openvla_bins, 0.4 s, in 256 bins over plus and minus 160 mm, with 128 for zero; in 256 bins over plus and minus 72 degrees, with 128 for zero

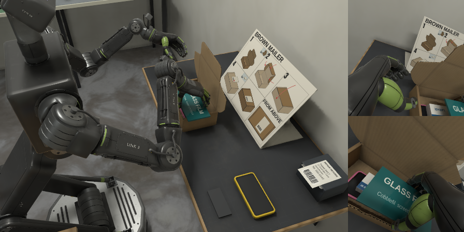R 70 -52 1162, 0 70 72, 96 -21 20, 86, tips 15 -2 124, 21 99 126, 4 98 125, -13 98 121, -27 92 108. L 21 -270 1292, 49 87 -11, -81 40 -42, 52, tips 15 -13 125, 21 -80 125, 4 -80 126, -13 -81 122, -27 -83 109. Base. Camera 897, 0 -70 -71

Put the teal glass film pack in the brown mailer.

118 95 161 128 127 128 188 128 128 128 128 128 128 128 128 128 128 128 128 128 128 128 128 128 128 128 128 128 139 128 128 128 128 128 128 128 128 128 128 128 128 128 128 128 128 128 128
